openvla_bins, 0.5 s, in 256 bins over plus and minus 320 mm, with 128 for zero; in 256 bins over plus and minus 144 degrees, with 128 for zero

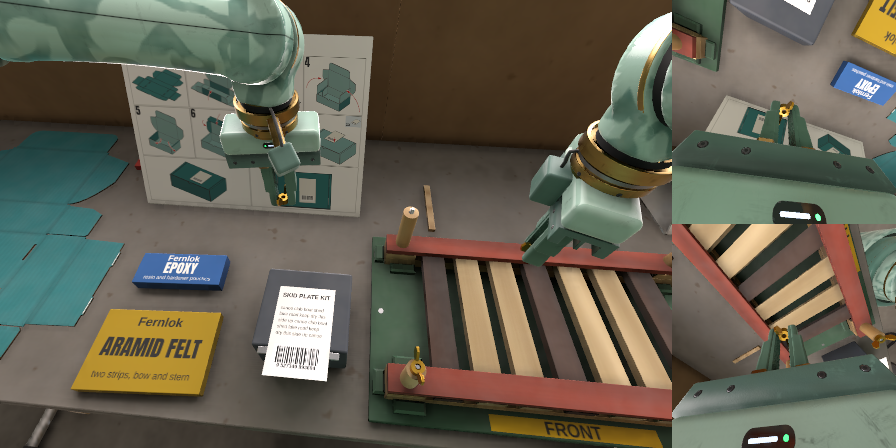R 236 28 369, -1 61 79, -44 71 -55, 13. L -77 -42 455, -1 62 78, -100 5 -6, 13. Base. Head 5 52. Camera 1291, 0 -62 -79

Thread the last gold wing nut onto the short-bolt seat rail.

180 152 115 128 114 110 0 184 130 116 128 128 128 0 128 128 128 128 128
